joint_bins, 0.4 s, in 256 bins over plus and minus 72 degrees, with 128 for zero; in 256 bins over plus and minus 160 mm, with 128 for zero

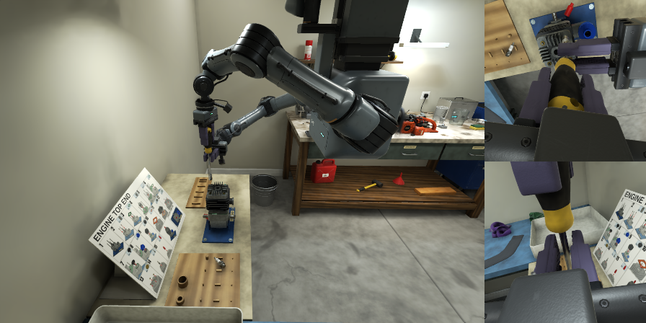R joints 50 53 -74 105 -6 30 59, 496 -35 336, 17 98 0, 98 -17 0, 17. L joints 123 -1 -114 81 -72 37 146, 497 -33 413, 0 0 -100, -41 -91 0, 34. Torso joints 722. Base. Camera 354 832 772, 1 -89 -46, -100 -1 0

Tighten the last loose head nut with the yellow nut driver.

128 128 128 127 128 128 128 46 127 128 129 127 127 127 133 65 128 128 128 128
